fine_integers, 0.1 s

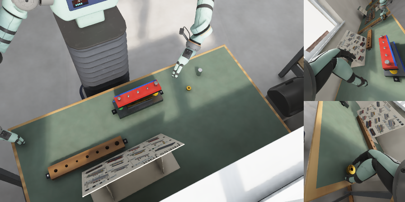R 379 -542 14, 0 0 -100, 71 71 0, 25, tips 12 13 105, 13 65 105, 5 36 63. L 469 250 265, 4 -17 -99, -59 79 -16, 69, tips 13 2 105, 20 -80 105, 5 -81 105. Base. Camera 976 -177 1229, -39 23 -89, 44 90 4
37878,-54216,1437,11973,29015,-21,2471,1234,1325,10459,1282,6467,10549,505,3644,6257,46932,24955,26473,9672,-29654,2686,6945,1255,174,10470,1997,-8002,10529,516,-8059,10535,0,0,0

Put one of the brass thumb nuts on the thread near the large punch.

37903,-54230,1436,11972,29019,-33,1905,1234,1925,10459,1282,5967,10549,500,3723,6269,46941,24958,26467,9669,-29647,2694,6933,1241,257,10493,1998,-8096,10535,513,-8040,10535,10,5,0
